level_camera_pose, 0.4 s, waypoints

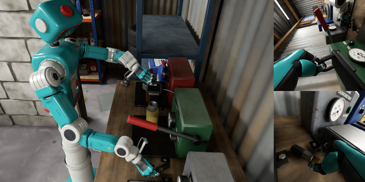R 76 694 453, 55 79 28, 46 0 -89, 17, tips 10 12 82, 10 49 83, 4 29 49, -7 26 44, -14 26 39. L 67 463 720, 78 61 -15, -6 32 95, 0, tips 11 -29 82, 11 -36 83, 4 -28 48, -7 -27 43, -14 -26 39. Camera 720, 0 57 82, 100 -1 0
R519673363555579528546500411017t500500500i500500500m500500500r500500500l500500500 L517616430578561485494532595000t500500500i500500500m500500500r500500500l500500500

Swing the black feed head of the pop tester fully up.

R519673364555579528546500411017i500501500m499500500l500499500 L517610437577555468493558581000t503472480i508533475m500500497r500500497l501500497
